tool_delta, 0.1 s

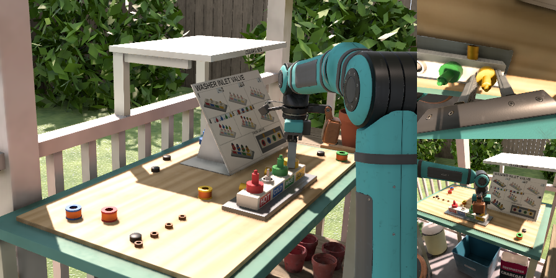R 236 445 1366, 0 100 0, 17 0 99, 41. Base. Camera 517, 1 27 96, 100 -2 0

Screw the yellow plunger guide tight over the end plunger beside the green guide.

R500500499500500564496 B500500500
